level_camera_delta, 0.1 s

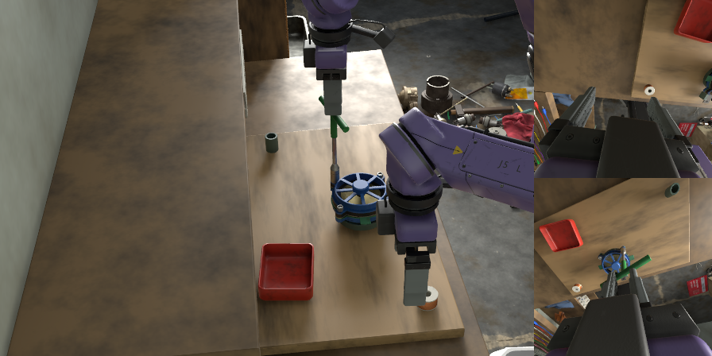R 60 737 1132, 0 100 0, 9 0 100, 24. L 140 776 764, 0 100 0, 2 0 100, 94. Base. Camera 982, -5 62 78, 100 7 0

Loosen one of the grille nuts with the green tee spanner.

R500500500500569500500 L500500500 B500500500
